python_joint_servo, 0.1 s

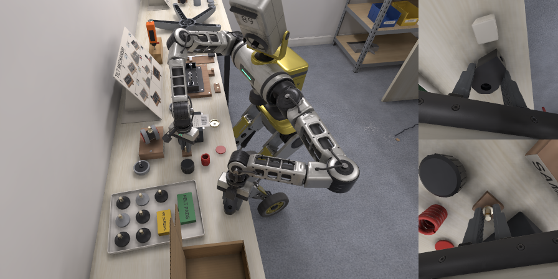R joints 112 -7 -120 79 -60 65 -145, 418 82 36, 1 0 -100, 63 -78 1, 17. L joints 58 86 -65 126 74 -84 82, 349 376 16, 13 12 -98, -66 75 0, 41. Torso joints 283. Base. Camera 575 766 893, -23 -61 -76, -92 38 -3
right.servo_j([1.962, -0.128, -2.097, 1.386, -1.042, 1.127, -2.528])
right.gripper.move(0.017)
left.servo_j([1.012, 1.505, -1.126, 2.197, 1.298, -1.472, 1.426])
left.gripper.move(0.041)
torso.move(0.283)
base.move(0.000, 0.000, 0.000)

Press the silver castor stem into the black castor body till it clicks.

right.gripper.move(0.000)
left.gripper.move(0.007)
